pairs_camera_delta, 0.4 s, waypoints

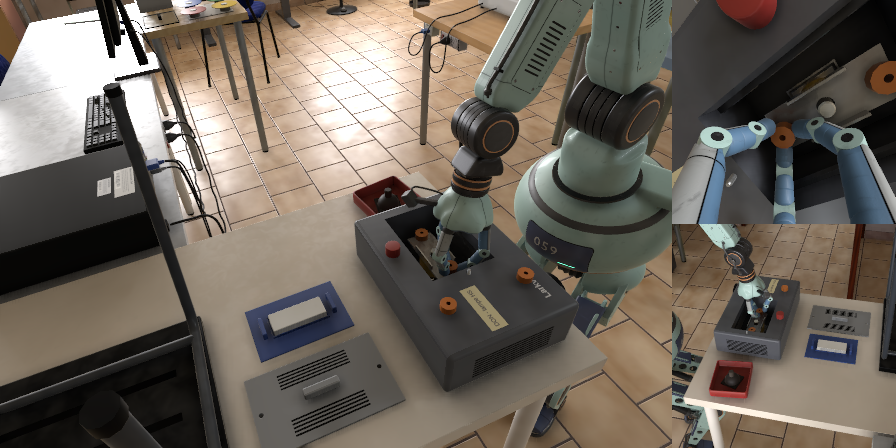R 203 71 795, -6 84 53, 70 -35 62, 19, tips 0 -18 146, 15 9 146, -15 9 147. Base. Camera 664, -9 -75 -65

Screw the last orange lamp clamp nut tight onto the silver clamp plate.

position x=+0 y=+1 z=-1 rotation rx=-0.3 ry=-3.1 rz=-2.7 grip=-1 thumb thumb_x=+0 thumb_y=-1 thumb_z=+0 index index_x=+1 index_y=+1 index_z=+0 middle middle_x=-1 middle_y=+1 middle_z=+0 | base forward=+0 left=+0 turn_left=+0.0
